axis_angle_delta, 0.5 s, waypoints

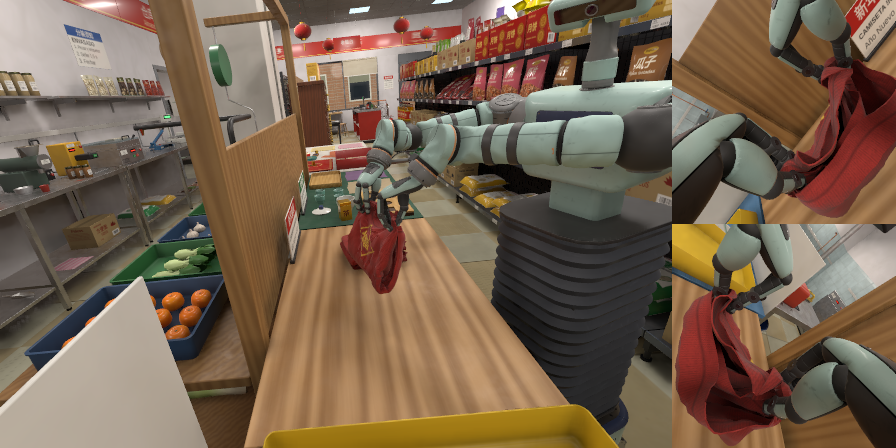R 605 -99 1061, 14 -1 -99, 88 45 12, 4, tips 12 27 105, 19 42 106, 2 43 107. L 602 15 1057, 14 1 -99, -91 40 -13, 0, tips 14 -27 105, 20 -39 104, 4 -39 106. Base. Camera 909 595 1333, -28 -88 -37, -94 34 -10

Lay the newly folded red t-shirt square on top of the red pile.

right position: 0.1 -1.2 -0.2; rotation: 0.98 0.17 0.00 0.8; gripper: 0.0; thumb: 0.2 1.7 -0.5; index: -0.2 -0.9 -0.4; middle: 0.1 -0.7 -0.4
left position: 0.1 -1.2 -0.1; rotation: 0.99 0.13 0.00 0.8; thumb: 0.0 -1.5 -0.5; index: -0.3 0.7 -0.3; middle: 0.0 0.5 -0.3
base: 0.9 -9.4 -12.4
